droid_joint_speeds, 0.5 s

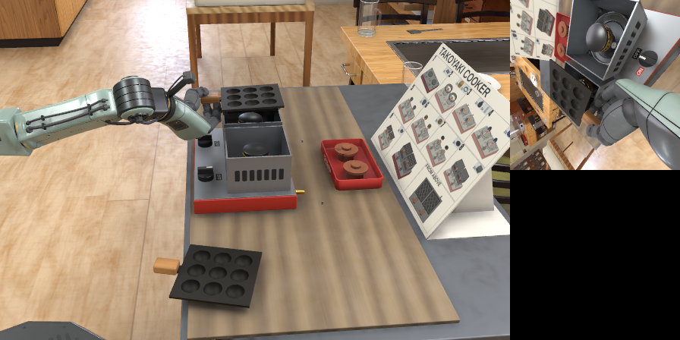R joints 27 -8 115 48 -74 94, 570 -20 174, 68 74 2, 31 -26 -91, 15, tips 19 40 148, 32 78 151, 8 69 148, -14 52 68. Torso joints 705. Camera 95 -1100 719, 41 74 -53, 87 -49 0

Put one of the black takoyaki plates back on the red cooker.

[0.01, 0.05, -0.15, 0.03, -0.10, 0.10, 1.00, 0.003, -0.001, 0.000, 0.000, 0.000, 0.000, 0.000, 0.000, 0.000, 0.000, 0.000, 0.000, 0.000]
